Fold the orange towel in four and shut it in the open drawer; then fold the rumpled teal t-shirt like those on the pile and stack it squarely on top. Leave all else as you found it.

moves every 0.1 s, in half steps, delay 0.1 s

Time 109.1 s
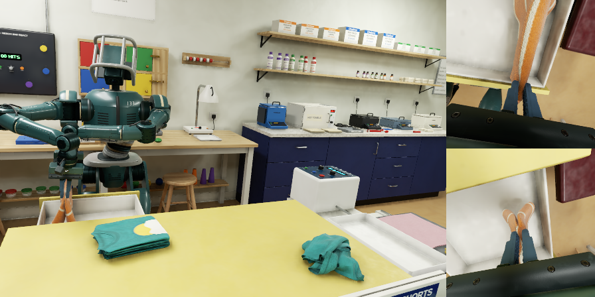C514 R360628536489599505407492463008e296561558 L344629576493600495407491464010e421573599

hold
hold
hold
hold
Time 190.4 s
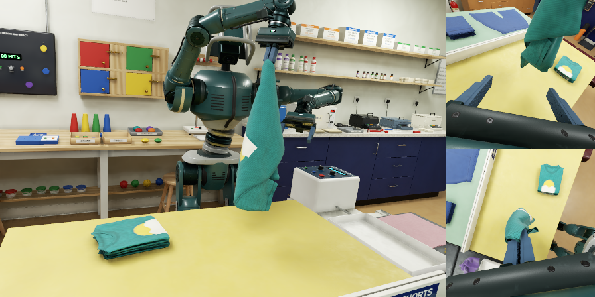C514 R532498505481595475421500561003e476470545 L569558542465556425409500542100e635518642

hold
hold
hold
hold
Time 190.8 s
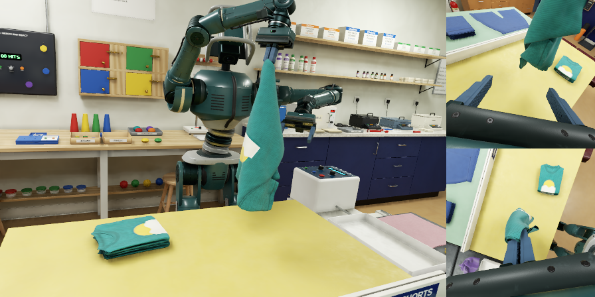C514 R532498505481595475420500561003e476470545 L569558542465556425409500542100e635518642

hold
hold
hold
hold
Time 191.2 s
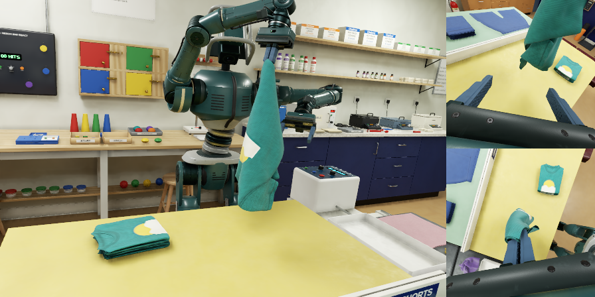C514 R532498505481595475420500561003e476470545 L569558542465556425409500542100e635518642

hold
hold
hold
hold
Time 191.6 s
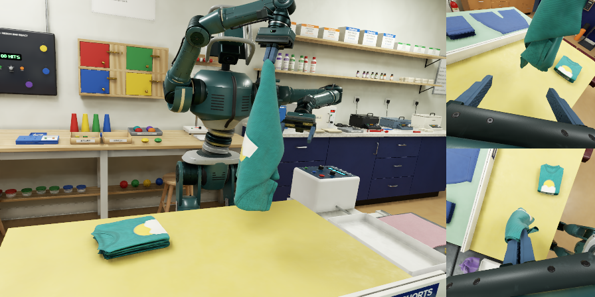C514 R532498505481595475420500561003e476470545 L569558542465556425409500542100e635518642

hold
R500500500501504499500
R501502499501510496500
R503504497503516494500 L497498500499502501500
R501504496505522491500
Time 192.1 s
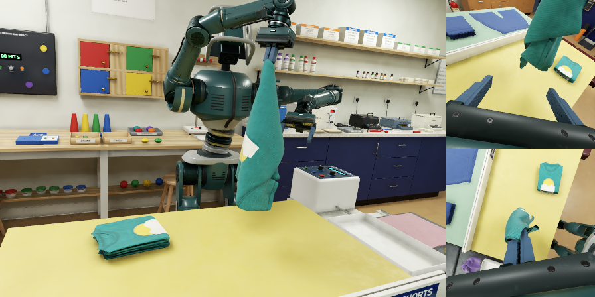C514 R532498505482596477424501564003e476470544 L569558542465555425409500543100e635518642

R503506494507526490500 L499498501499500501500
R503506494507528490500 L497496503499500501500
R504506496507530490500 L497496503497502500500
R504504496507528490500 L499496501497502500500
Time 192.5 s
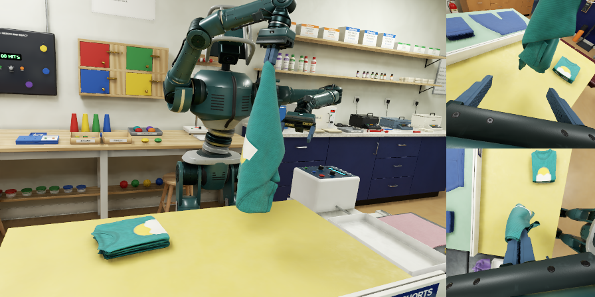C514 R533499504486598486438503578003e478472543 L568557543464554424410500543100e635519643

R504504496504528490500 L499498501499500501500
R504504496504528490500 L496496502497500503500
R501504496507528490500
R503504497507528490500 L499496501
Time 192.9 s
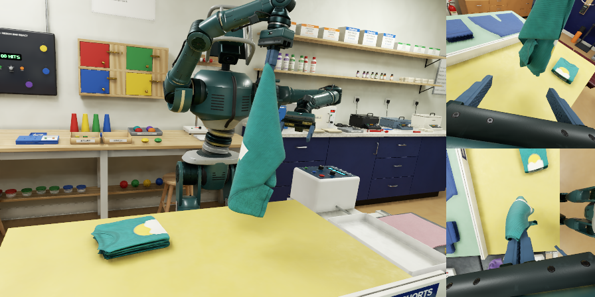C514 R534500503491599492456503590003e478474541 L568556543463552423410500544100e635519644

R503504497507528490500 L497496500497502500500
R503502497505528489500 L497496500496502502500
R501502499505528489500
R503504500503528489500e479492496 L499498501499500501500
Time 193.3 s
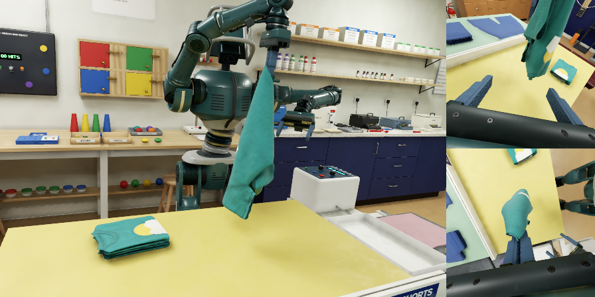C514 R534501502498600498476501597003e475475539 L567555543462550423410500545100e635520644

R503504500500528489500 L497498500
R501502499498528490500 L499496499499500501500
R500502497498528490500
R501502496497530489500 L500498500499502501500
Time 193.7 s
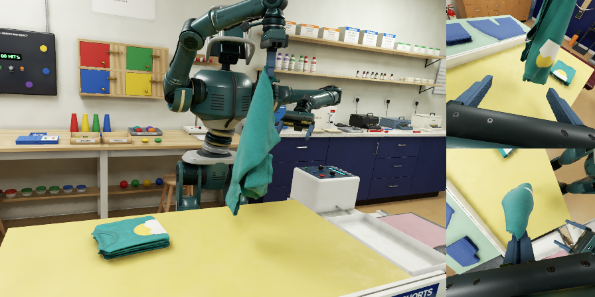C514 R535502502505600498494502600003e471473539 L567555543461550422410500545100e635519644

R501500499497530489500 L499496501
R501500499497528489500 L499496501499500501500
R501502499497528489500 L499498499497500500500
R501502496497528489500 L499498499
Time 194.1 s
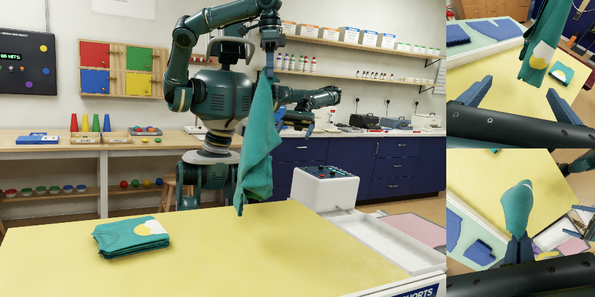C514 R535502502514599494519503598003e464471539 L567554543460548422411500545100e634520645

R501500496498528490500 L499498499499502501500
R500500497498530490500 L500496500
R500502497497528489500e479486510 L500498500499500501500
R500502497497528489500 L499496499497500500500
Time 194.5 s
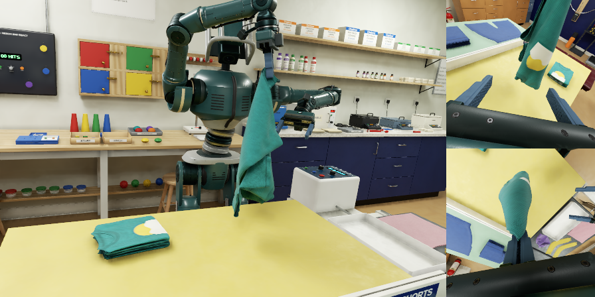C514 R535503501520597489540502591003e459469540 L567554543459547422411499546100e634520645

R500498497497528489500 L497496500
R500498497497526492500
R501500499498520493500 L500498500499500501500
R500500500498512496500
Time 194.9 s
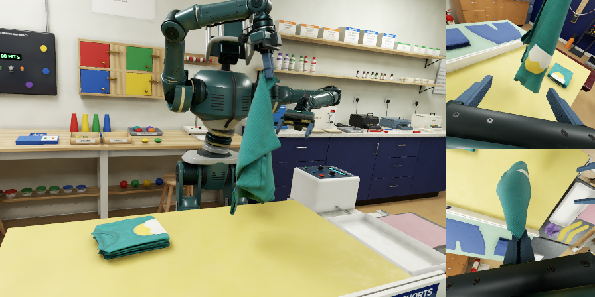C514 R535503500524595482557501582003e456467542 L566553543459546421411500546100e634520645

L500500500
R500500500500502500500
hold
hold
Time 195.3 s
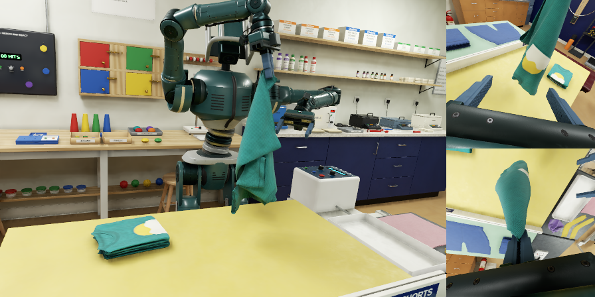C514 R535503500525595481561500580003e455467542 L566553543459546421411500546100e634520645

hold
hold
hold
hold
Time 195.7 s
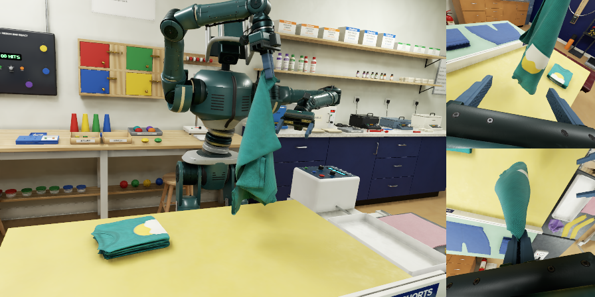C514 R535503500525595481561500580003e455467542 L566553543459546421411500546100e634520645

hold
hold
hold
hold
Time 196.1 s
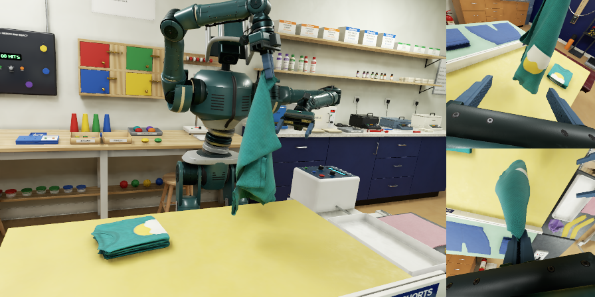C514 R535503500525595481561500580003e455467542 L566553543459546421411500546100e634520645

hold
hold
R500498500500496500500 L497500497500500500497
R500498500500490500500 L496498493500502500493
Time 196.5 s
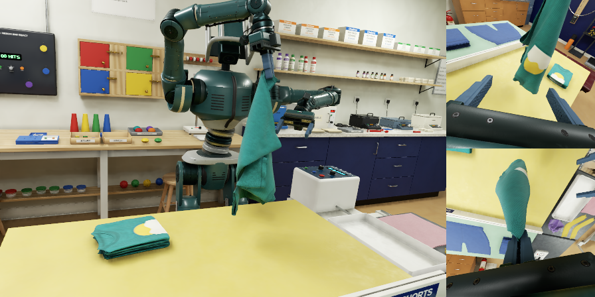C514 R535503500525595481560500580003e455467542 L566553542459546421411500546097e634520645

R499500499500484500500 L494496486
R499500499500478500500 L495494479500502500494
R500500500500472500500 L495494473499504499500e501480467
R501500499500470500500 L495492473497504500495e499480469
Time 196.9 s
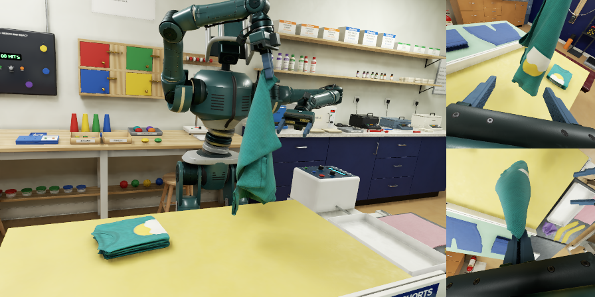C514 R535503500528595486546500589003e454468540 L565552538457546422412500548087e635517639

R501500499500470500500 L495492473
R500500500501470499500 L495494473499502501495
R499500501501470499500 L494494472500504500500
R500500500500472500500 L494494472500504500494
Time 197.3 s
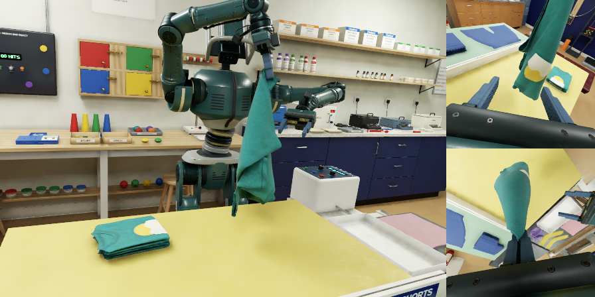C514 R535503500531595492525500597003e454471537 L564550532455545423413500550077e635514633

R501500501500472500500 L495492473
R501500501501472501500 L495494476499502501500
R500500500500480500500 L497496483
R500500500500488500500 L497498489
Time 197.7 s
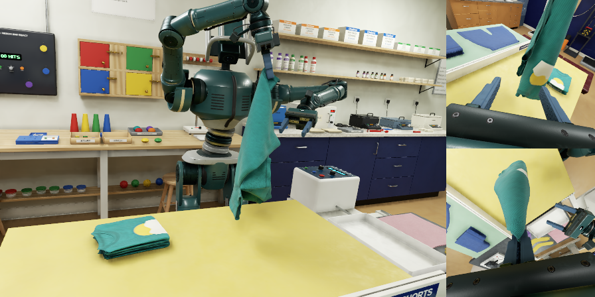C514 R535503500531595498506500600003e455474535 L563549527454544423414500552071e634512627

R499498501500494500500 L498498496
hold
hold
hold
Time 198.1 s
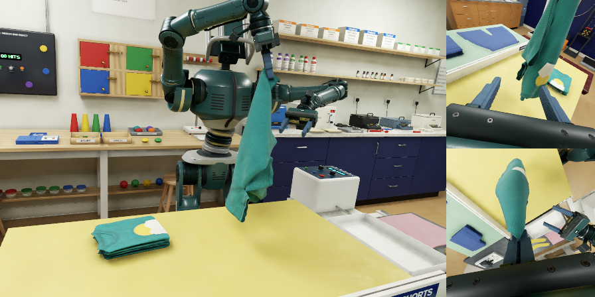C514 R535503500531595499503500600003e455474534 L563549526454544423414500551071e634511627

hold
R500500500
L500500500500502500500
hold
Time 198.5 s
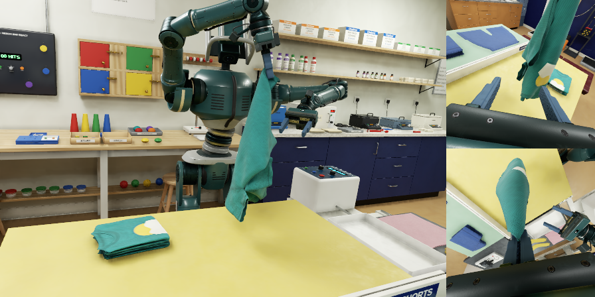C514 R535503500531595499504500600003e455474534 L563549526453544423415500552071e634511627

hold
hold
hold
hold
